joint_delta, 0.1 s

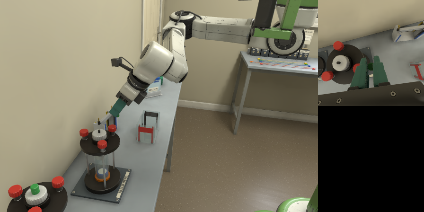R joints 12 91 -103 115 53 -86 -73, 835 302 241, 55 1 -84, 2 -100 0, 15. Torso joints 550. Base. Camera 546 929 619, 20 -86 -46, -97 -25 5

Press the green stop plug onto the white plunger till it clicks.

R437508524454526493481485
